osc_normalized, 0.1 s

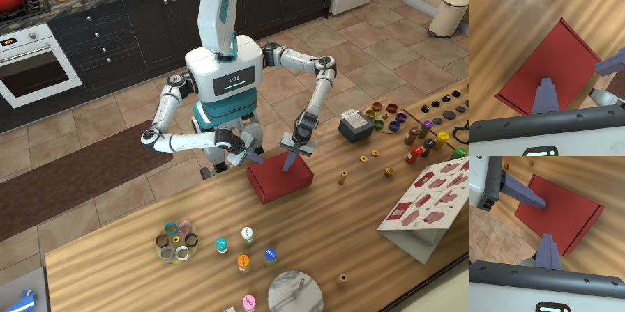R 482 -53 141, 2 54 -84, 36 -79 -50, 0. L 543 43 98, 0 -30 -96, -66 -72 22, 0. Base. Camera 1149 -398 1166, -57 20 -80, 42 90 -7

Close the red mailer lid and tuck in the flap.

[0.091, -0.044, -0.048, 0.104, 0.080, -0.004, 1.00, -0.003, 0.000, -0.017, 0.000, 0.000, 0.000, 1.00, 0.000, 0.000, 0.000]
